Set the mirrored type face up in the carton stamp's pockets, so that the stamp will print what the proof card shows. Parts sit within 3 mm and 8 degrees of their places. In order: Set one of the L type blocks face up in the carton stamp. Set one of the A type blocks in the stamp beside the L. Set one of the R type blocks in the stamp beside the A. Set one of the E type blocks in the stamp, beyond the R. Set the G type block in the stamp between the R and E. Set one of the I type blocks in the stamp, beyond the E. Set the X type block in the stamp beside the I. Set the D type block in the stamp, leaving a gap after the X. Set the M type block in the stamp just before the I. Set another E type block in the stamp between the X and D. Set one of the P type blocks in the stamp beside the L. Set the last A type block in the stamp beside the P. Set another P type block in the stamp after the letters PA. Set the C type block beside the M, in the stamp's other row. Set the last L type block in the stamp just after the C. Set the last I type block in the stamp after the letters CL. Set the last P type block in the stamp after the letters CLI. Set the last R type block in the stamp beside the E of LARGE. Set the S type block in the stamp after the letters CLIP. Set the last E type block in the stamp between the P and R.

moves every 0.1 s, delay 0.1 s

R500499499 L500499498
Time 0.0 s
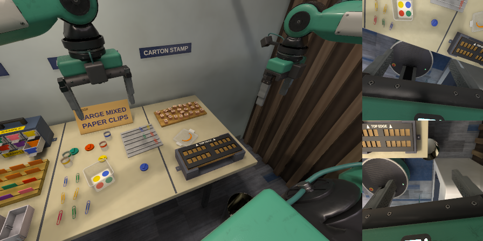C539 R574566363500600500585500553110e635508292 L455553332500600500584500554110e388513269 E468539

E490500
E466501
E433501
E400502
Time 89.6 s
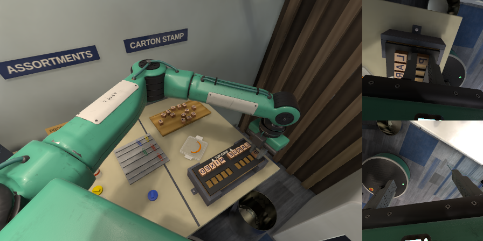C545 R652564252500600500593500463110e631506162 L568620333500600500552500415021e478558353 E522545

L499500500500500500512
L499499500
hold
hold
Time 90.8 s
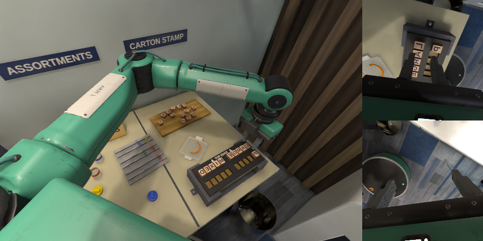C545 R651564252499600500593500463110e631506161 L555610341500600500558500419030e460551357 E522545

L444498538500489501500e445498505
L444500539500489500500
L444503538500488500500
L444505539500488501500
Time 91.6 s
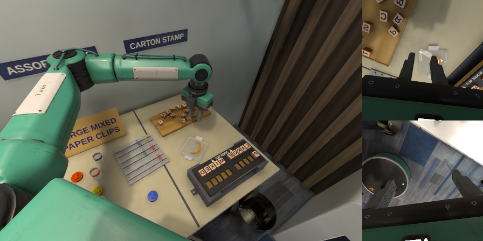C545 R652564252499600500593500463110e631507161 L508612373500600499582500443030e415553354 E522545

L446514538501488500500e463506487
L447518536501489500500e468506488
L451521533500490500500
L464523524500492500500
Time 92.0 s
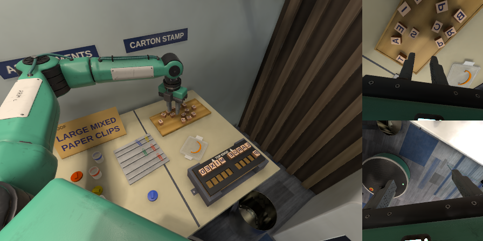C545 R652563252500600500593500463110e631506161 L486619389500600500590500457030e401555349 E522545

L478522515500495501500
L490513507
L497504501
hold
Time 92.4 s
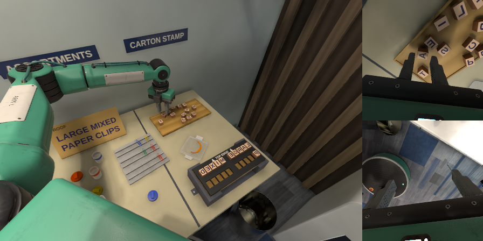C545 R652563252500600500593500463110e631506161 L477627394499600499593500463030e399558347 E522545

hold
L500504499501499499500
L500509499
L500511499
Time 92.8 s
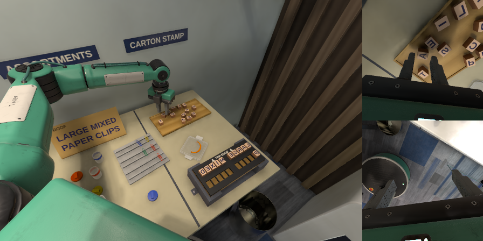C545 R652564252500600500593500463110e631506161 L478628394500600500593500463030e399559347 E522545

L500509500
L499505500
L499502499500500500470
hold
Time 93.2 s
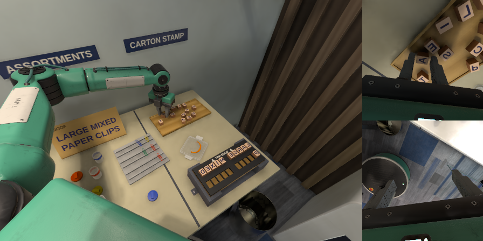C545 R652563252500600500593500463110e631506161 L478631394500600500593500463029e399560347 E522545

L500500499
hold
L500498500
L499488500
L501477498
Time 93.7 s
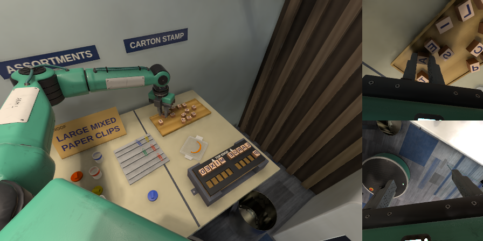C545 R652563252500600500593500463110e631506161 L478631394500600500593500463021e399560347 E522545

L509469492500501500500e503487502
L520469484500503500500e509486505
L533472473500507500500e516489508
L544478465500510500500e525492511
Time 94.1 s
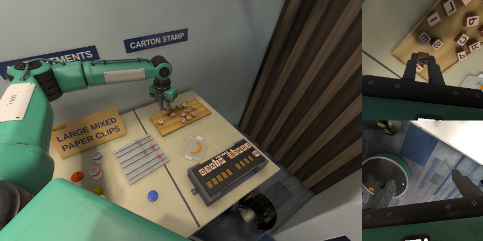C545 R652564252500600500593500463110e631506161 L484619390500600500592500460021e402555349 E522545

L549483461500511500500e532494513
L550487460500512500500e535495513
L550490460500512500500e538494512
Re501501502 L550491460499512499500
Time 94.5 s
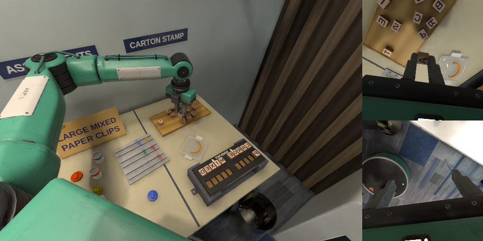C545 R652564252500600500593500463110e631507161 L505612374500600501584500445021e416552354 E522545

L550493459499512500500
L550493460500512499500
L551498459500512499500
L551497460500512499500
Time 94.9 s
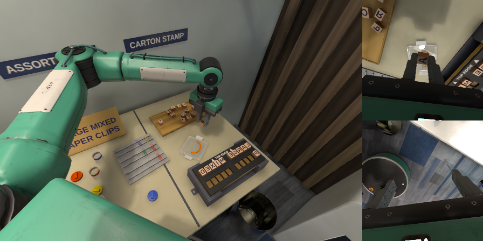C545 R652564252500600500593500463110e631506161 L526610357500600500573500432021e437550358 E522545

L550498459500512500500
L550499460500512500500e556501497
L549502461500511500500e557499493
L546504463500510499500
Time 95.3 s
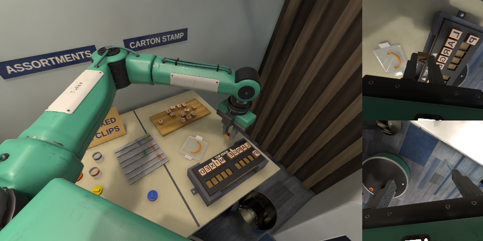C545 R651564252500600500593500463110e631506161 L549610341500600500560500420021e461551357 E522545

L536506470500508499500
L525506479500505499500
L512505489
hold
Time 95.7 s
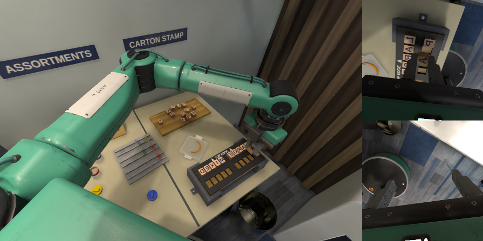C545 R651563252499600500593500463110e630506161 L563612330500600500552500414021e474552354 E522545

hold
hold
hold
hold
L499505500
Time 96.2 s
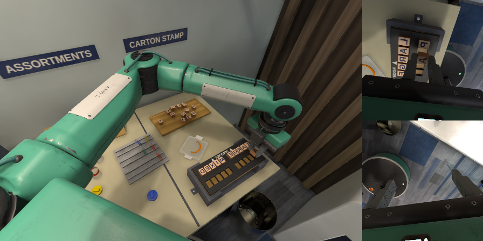C545 R651563252499600500593500463110e631506161 L563612329500600500552500414021e474552354 E522545

L498510500
L498512499
L498511499
L499511499
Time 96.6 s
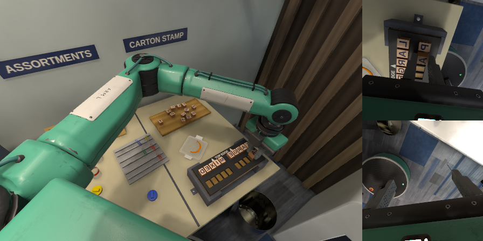C545 R651563252499600500593500463110e631506161 L563617329500600500552500414021e474555354 E522545

L499510500
L499510500
L499510500
hold
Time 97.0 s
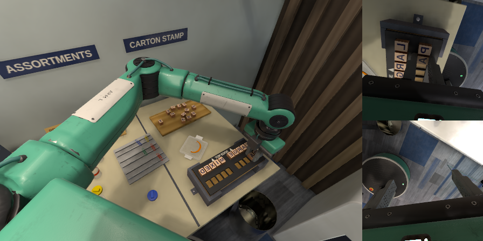C545 R651563252500600500593500463110e631506161 L563620330500600500552500414021e474557354 E522545

L499509500
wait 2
L499504500
L499500500499500500512e500498500
hold
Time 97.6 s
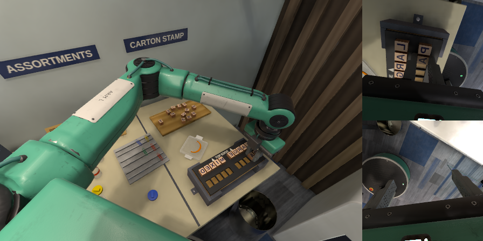C545 R651563252499600500593500463110e631506161 L563620330500600500552500414024e474557354 E522545

L499498499500500500500
hold
L499496499
L499489500
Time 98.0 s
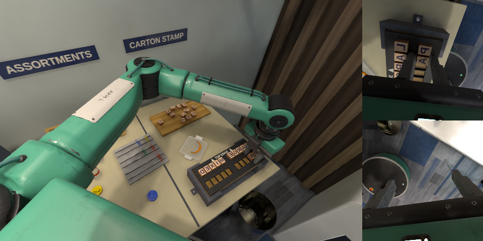C545 R651564252500600500593500463110e631506161 L563620329500600500552500414033e474557354 E522545

L498480502500499500500
L491475510500497500500
L482475521500493500497
L472481536500488500500
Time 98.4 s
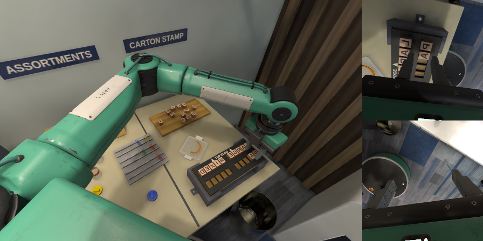C545 R651564252499600500593500463110e631506161 L561612332500600499554500416031e469552355 E522545

L464488547500483500500e459491508
L459496552500481500500
L459500553500480500500
L459502553500479500500
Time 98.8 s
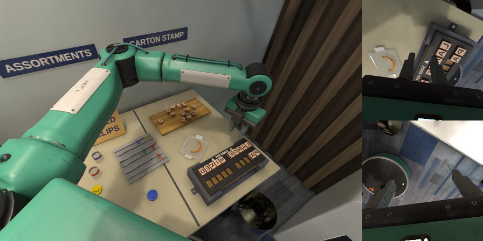C545 R651562252499600500593500463110e631506161 L546607352500600499573499432030e451549358 E522545

L459505552500479500500
L460508552500479500500e468502500
L460510552500479500500
L460513552501479500500
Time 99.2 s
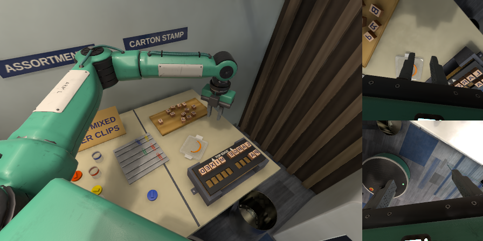C545 R651563252499600500593500463110e631506161 L529611374500600499591499458030e435552358 E522545

L460517550501480500500
L462519549500480500500
L465523545500482500500e488511498
L475525533501487501500e496510499
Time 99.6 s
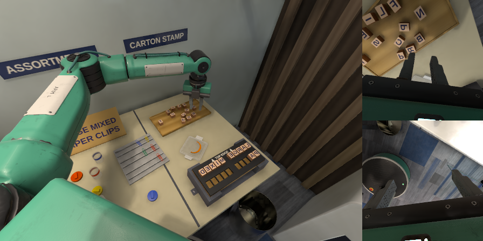C545 R652564252500600500593500463110e631506161 L512619395501600499599499486030e427557357 E522545

L484523520501491500500e500510500
L493513507
L497504502
hold
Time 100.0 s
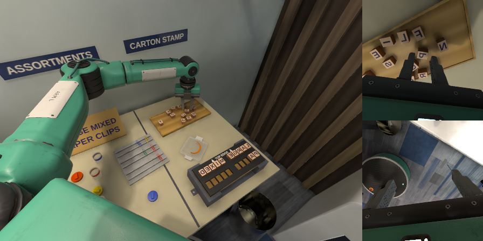C545 R652564252500600500593500463110e631506161 L506627403501600499600499497030e426560356 E522545

L500499499
hold
hold
L499504499500500501500
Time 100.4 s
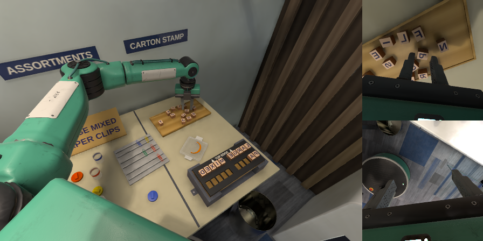C545 R652564252499600500593500463110e631506161 L507627403501600499600499497030e426560357 E522545

L500509499
L500511499
L499508500
L498505500
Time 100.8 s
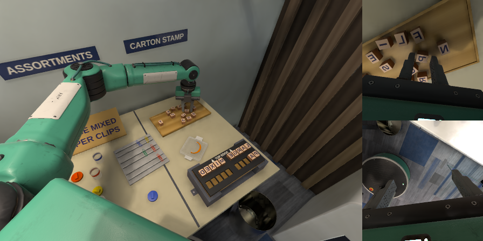C545 R652564252499600500593500463110e631506161 L507631403500600499600500497030e427562357 E522545

L499503500501500500470
hold
L499500499500500500500
L499499499
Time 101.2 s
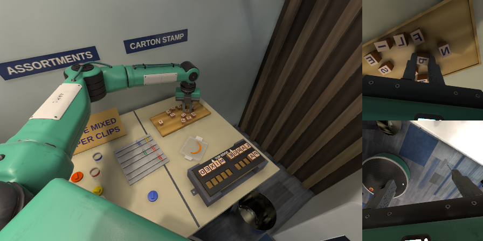C545 R652564252499600500593500463110e631506161 L507632403499600500600501497021e428563357 E522545

L499497499
L499488500
L500477498
L506469490500503500500
L513467479500507500500e502483501
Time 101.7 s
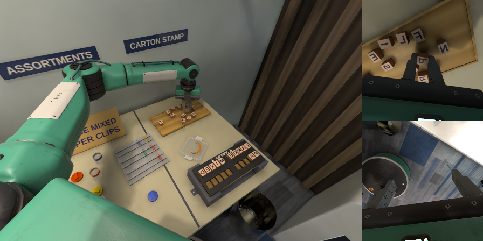C545 R652564252499600500593500463110e631506161 L507626402499600500600501497021e427559357 E522545

L522471465500512500500e507484502
L529476454500516500500e513487502
L534481448499519500500
L534486447499521500500
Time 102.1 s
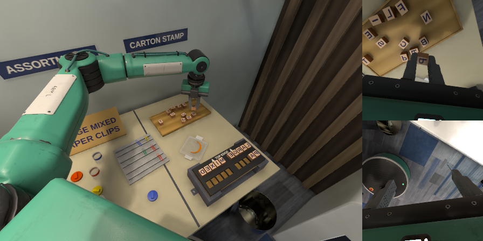C545 R652563252500600500593500463110e631506161 L518614387499600500597501478021e431552357 E522545

L535490446500522500500
L534492446500521500500
L534494446499521500500e532496501
L535495446499521499500e535497500
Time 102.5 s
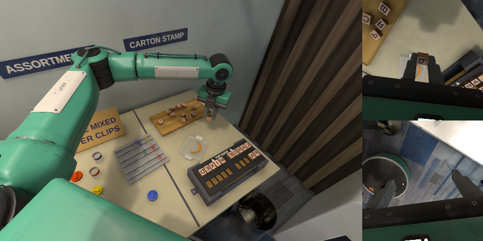C545 R652563252499600500593500463110e631506161 L533610364499600500586501448021e443551358 E522545

L535497446500521499500e540497498
L534499446500520500500
L534501447500520500500
L532503450499518500500
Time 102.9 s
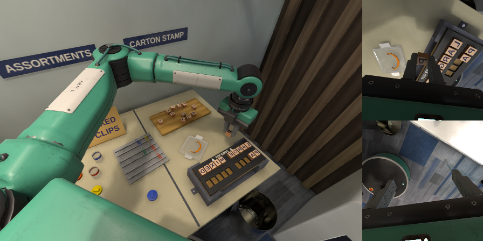C545 R651563252499600500593500463110e631506161 L548608342499600501566501425021e460550357 E522545

L525506460499513499500
L516507473500508499500
L508505486500504499500
L502502495
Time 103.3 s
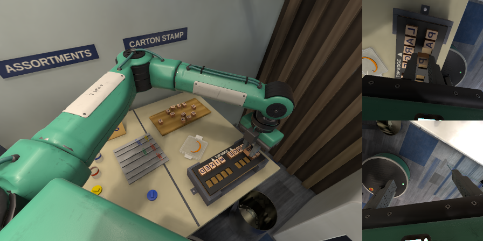C545 R651563252499600500593500463110e630506161 L558611327499600500552501415021e470552355 E522545

hold
L498499500500500500500
L499500500
L499504500
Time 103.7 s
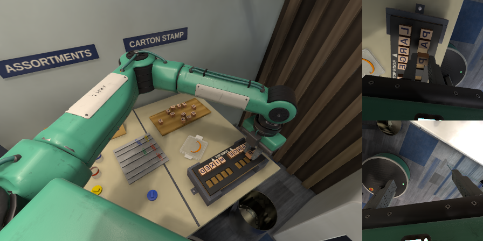C545 R651563252500600500593500463110e631506161 L559612327500600500552500414021e471552355 E522545

L499510500e501503500
L498511500
L499511500
L499511499
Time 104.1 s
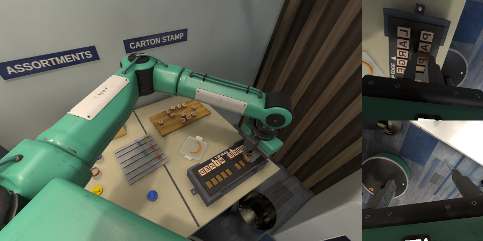C545 R651564252500600500593500463110e631506161 L559618327500600500552500415021e471555355 E522545

L499510499
L499510500
L499510500
L499508500
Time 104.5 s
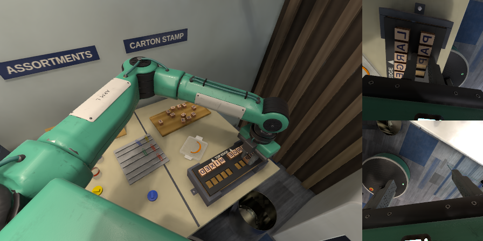C545 R651564252500600500593500463110e631506161 L559621327500600500552500414021e471557355 E522545

hold
hold
hold
L499504500
L499500500499500500512
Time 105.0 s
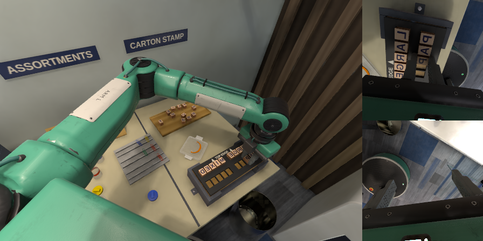C545 R652564252500600500593500463110e631506162 L559621327500600500552500414021e471557355 E522545

L499499500
hold
hold
L499497499
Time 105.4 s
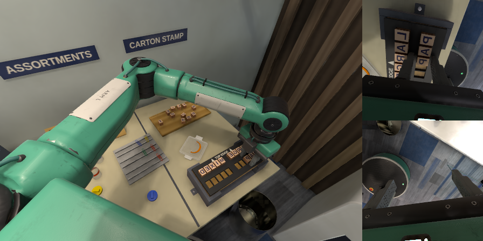C545 R651564252499600500593500463110e631506161 L559620327500600499552500414033e471557355 E522545

L499489499
L498479501
L491474509501504500500
L482475520501508500497
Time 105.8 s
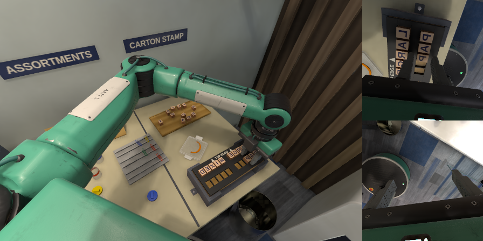C545 R651564252499600500593500463110e631506161 L558615327500600500551500414033e469554355 E522545

L472482533500515500500e466488507
L463488544500521500500
L459495549500525500500
L459499550500527500500
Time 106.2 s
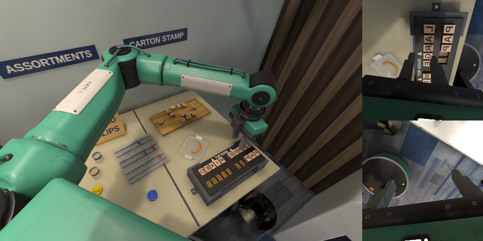C545 R651563252499600500593500463110e631506161 L546608343500600500529500404030e451550358 E522545

L459504549500527501500
L459506548500527501500e461503500
Re502499502 L459509548500527500500e463503498
L459510549501527500500e467505497
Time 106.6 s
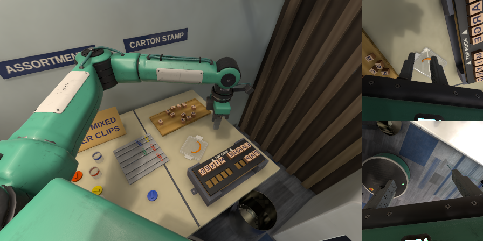C545 R651565252499600500593500463110e631507161 L528611363499600499490499401030e434554358 E522545

L460514548501527500500e470509496
L461514548501527500500e474506496
L462520545500526500500e479508496
L465523541500524500500
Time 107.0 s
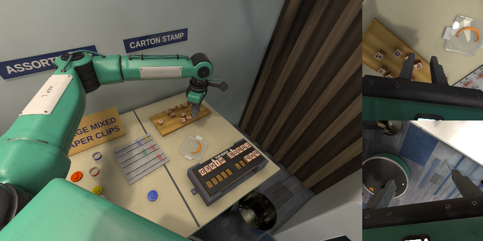C545 R652563252499600500593500463110e631506161 L512616384499600500453499412030e422555356 E522545

L475524529501518500500
L485522517501511500500
L493514507501505500500
hold
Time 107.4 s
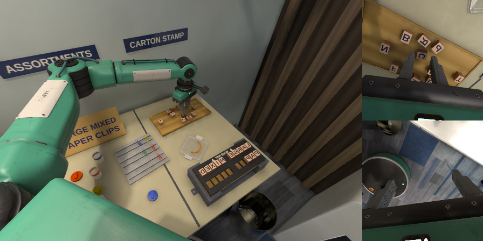C545 R652563252500600500593500463110e631506161 L502626394499600500434499425030e419559355 E522545

hold
L500499499500500500500
hold
L500500499
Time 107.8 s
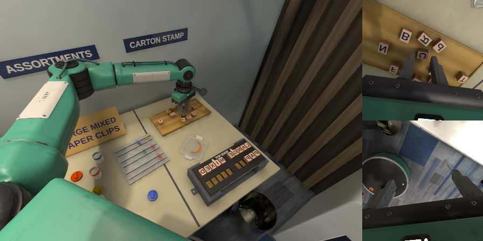C545 R652563252500600500593500463110e631506161 L502626395499600500434499425030e419559355 E522545

L500504499
L499509499500501500500
L499511499
L499509499
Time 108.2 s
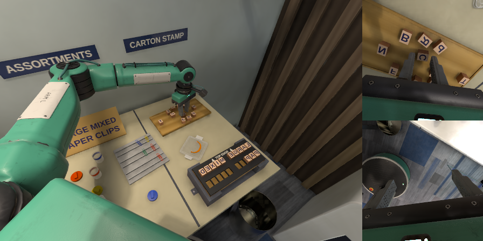C545 R652563252500600500593500463110e631506161 L502629395499600500433499426030e420561355 E522545

L500505500
L499502500500500499470
hold
L499500499
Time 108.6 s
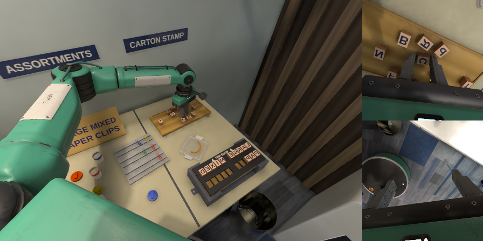C545 R652563252499600500593500463110e631506161 L502631395500600500433500426021e419562355 E522545

hold
L500498499
L499488499
L500477498500499500500
L503469490500496500500
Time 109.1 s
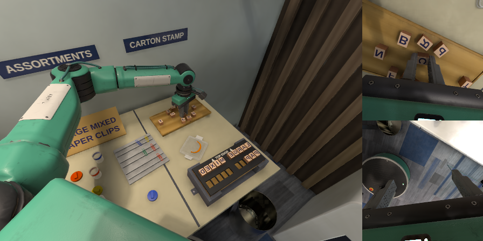C545 R652563252499600500593500463110e631506161 L502628394500600500433500426021e419560355 E522545

L509467480500492500500e501483501
L516471465500485500500
L522476453500479500500
L524482447499476500500
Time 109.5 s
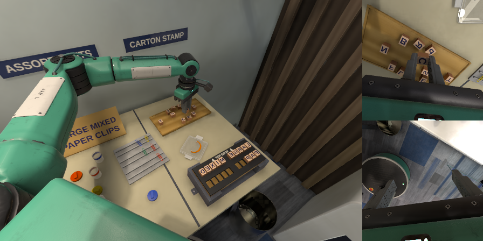C545 R652563252499600500593500463110e631506161 L508616384500600500446500416021e420554355 E522545

L525486445499474500500
L525490444499473500500e520494504
L526492443499472500500e525492504
Re502499502 L526494443499472500500e528496504
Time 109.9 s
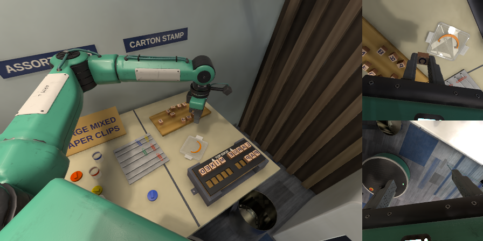C545 R652563252500600500593500463110e631506161 L519611361500600500481500402021e428551357 E522545

L526496443499472500500e531499504
L526496444499473499500
L525500444499473500500
L525501445500474500500
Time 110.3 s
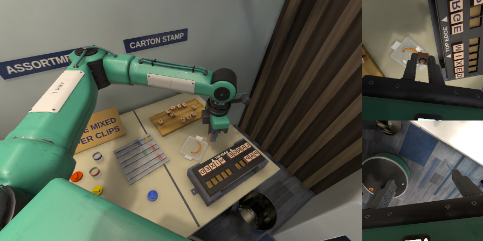C545 R652564252499600500593500463110e631506161 L531609337500600500521500402021e443551358 E522545

L523503448500476500500
L518506459500483499500
L511508472499489499500e524504497
L505505486
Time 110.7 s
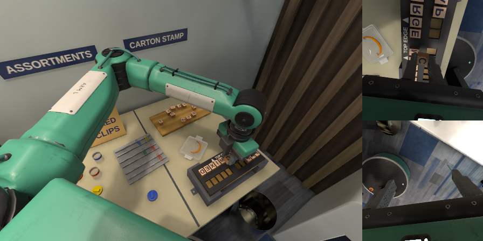C545 R651564252499600500593500463110e631506161 L540612318500600500549500413021e457552358 E522545

hold
L499500500500500500500
hold
hold
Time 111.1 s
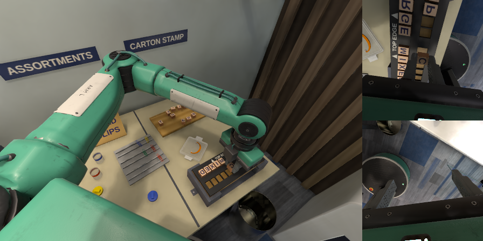C545 R651565252500600500593500463110e631506161 L541614316500600499551499414021e458554357 E522545

hold
L499505499500499500500
L499511499
L499512500501499500500
L499511500
